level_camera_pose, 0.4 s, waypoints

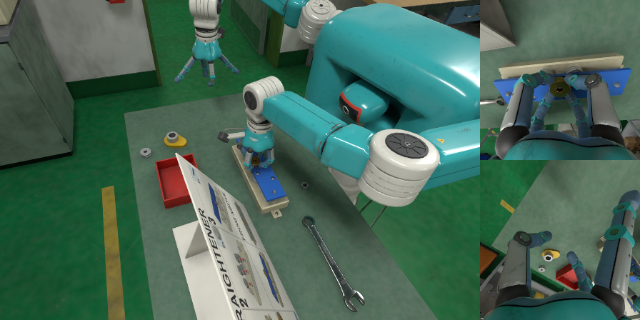R -75 479 757, -1 100 1, 35 1 -94, 37, tips 0 -25 123, 94 0 111, 0 25 123, -94 0 110. L 68 562 495, 0 100 0, -86 0 51, 24, tips 0 19 122, 19 0 122, 0 -19 122, -19 0 122. Base. Camera 640, 4 75 66, 100 -5 0
R481620439499600501535501406037t500500500i500500500m500500500r500500500 L517640374500600500414500551024t500500500i500500500m500500500r500500500 B500500500

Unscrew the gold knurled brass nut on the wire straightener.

Ri503500497r498500498 L517640374500600501407500464010t500481489i473500483m500528483r527500483
